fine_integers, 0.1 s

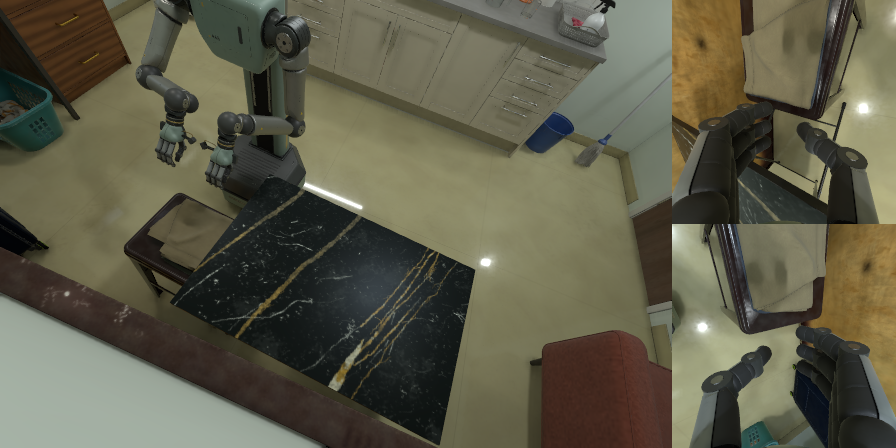R 536 -27 733, 47 0 -88, 88 1 47, 28, tips 0 -24 145, 23 22 146, 0 22 146, -23 22 146. L 533 187 733, 47 0 -88, -88 0 -47, 29, tips 0 24 145, 23 -22 146, 0 -22 146, -23 -22 146. Base. Camera 1064 766 1709, -51 -9 -85, -41 90 15
53578,-2736,73311,19365,19557,4869,2831,0,-2382,14533,2303,2222,14614,0,2218,14647,-2303,2193,14639,53263,18724,73334,-19449,19420,-4879,2876,0,2418,14492,2303,-2203,14617,0,-2228,14631,-2303,-2215,14610,0,0,0

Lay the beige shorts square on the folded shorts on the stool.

53950,-2724,74107,19458,19654,4733,2813,0,-2364,14534,2303,2232,14609,0,2209,14653,-2303,2183,14644,53624,18741,74032,-19547,19516,-4727,2895,0,2441,14472,2303,-2194,14623,0,-2219,14636,-2303,-2206,14616,10,0,0
